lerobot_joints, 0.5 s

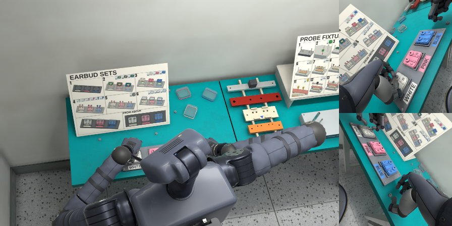R joints 38 84 -96 139 -6 -44 80, 295 -266 25, 0 0 -100, 95 30 0, 13, tips 18 27 106, 17 66 108, 7 43 74, -10 40 66, -22 39 60. L joints 21 25 -54 120 20 -74 21, 398 6 42, 0 0 -100, -74 67 0, 6, tips 18 -32 106, 18 -63 107, 7 -43 73, -10 -41 63, -22 -40 57. Torso joints 733. Base. Camera -299 273 1659, 44 -26 -86, -39 -92 7
{"right_j1.pos": 37.7, "right_j2.pos": 84.3, "right_j3.pos": -96.4, "right_j4.pos": 138.6, "right_j5.pos": -6.1, "right_j6.pos": -43.9, "right_j7.pos": 80.1, "right_grip.pos": 13, "right_thumb_x.pos": 17.6, "right_thumb_y.pos": 27.0, "right_thumb_z.pos": 106.4, "right_index_x.pos": 17.3, "right_index_y.pos": 66.4, "right_index_z.pos": 108.0, "right_middle_x.pos": 6.7, "right_middle_y.pos": 43.1, "right_middle_z.pos": 73.7, "right_ring_x.pos": -9.9, "right_ring_y.pos": 40.0, "right_ring_z.pos": 65.8, "right_little_x.pos": -21.6, "right_little_y.pos": 38.6, "right_little_z.pos": 59.7, "left_j1.pos": 20.8, "left_j2.pos": 25.2, "left_j3.pos": -54.3, "left_j4.pos": 120.2, "left_j5.pos": 20.1, "left_j6.pos": -74.2, "left_j7.pos": 21.2, "left_grip.pos": 7, "left_thumb_x.pos": 17.8, "left_thumb_y.pos": -31.6, "left_thumb_z.pos": 105.8, "left_index_x.pos": 17.8, "left_index_y.pos": -62.9, "left_index_z.pos": 107.4, "left_middle_x.pos": 6.5, "left_middle_y.pos": -43.3, "left_middle_z.pos": 72.7, "left_ring_x.pos": -10.2, "left_ring_y.pos": -41.0, "left_ring_z.pos": 62.7, "left_little_x.pos": -21.6, "left_little_y.pos": -40.3, "left_little_z.pos": 56.7, "t1.pos": 732.7, "forward.pos": 0.0, "left.pos": 0.0, "turn_left.pos": 0.0}

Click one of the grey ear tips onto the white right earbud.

{"right_j1.pos": 37.7, "right_j2.pos": 84.3, "right_j3.pos": -96.4, "right_j4.pos": 138.6, "right_j5.pos": -6.0, "right_j6.pos": -43.9, "right_j7.pos": 80.0, "right_grip.pos": 13, "right_thumb_x.pos": 17.6, "right_thumb_y.pos": 27.1, "right_thumb_z.pos": 106.4, "right_index_x.pos": 17.2, "right_index_y.pos": 66.4, "right_index_z.pos": 107.9, "right_middle_x.pos": 6.7, "right_middle_y.pos": 43.3, "right_middle_z.pos": 73.4, "right_ring_x.pos": -10.0, "right_ring_y.pos": 40.1, "right_ring_z.pos": 65.9, "right_little_x.pos": -21.4, "right_little_y.pos": 38.6, "right_little_z.pos": 59.7, "left_j1.pos": 20.1, "left_j2.pos": 25.4, "left_j3.pos": -54.6, "left_j4.pos": 119.2, "left_j5.pos": 19.5, "left_j6.pos": -72.7, "left_j7.pos": 21.0, "left_grip.pos": 7, "left_thumb_x.pos": 17.6, "left_thumb_y.pos": -31.6, "left_thumb_z.pos": 106.2, "left_index_x.pos": 17.5, "left_index_y.pos": -62.9, "left_index_z.pos": 107.3, "left_middle_x.pos": 6.5, "left_middle_y.pos": -43.7, "left_middle_z.pos": 74.0, "left_ring_x.pos": -10.2, "left_ring_y.pos": -40.0, "left_ring_z.pos": 65.6, "left_little_x.pos": -20.9, "left_little_y.pos": -39.2, "left_little_z.pos": 59.1, "t1.pos": 732.7, "forward.pos": 0.0, "left.pos": 0.0, "turn_left.pos": 0.0}
